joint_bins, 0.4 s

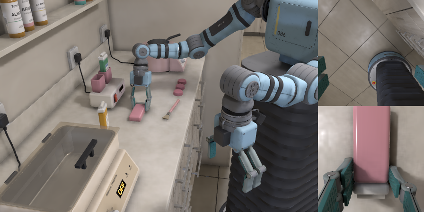R joints 29 37 65 45 -91 -60, 443 -426 23, 17 18 -97, 71 -70 0, 50. L joints 67 0 46 0 -113 0, 552 212 176, 0 0 -100, 0 -100 0, 120. Torso joints 421. Camera 985 604 681, -46 -74 -50, -84 54 -3

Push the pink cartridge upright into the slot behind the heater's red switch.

130 134 145 129 116 131 85 127 128 129 128 127 128 255 128
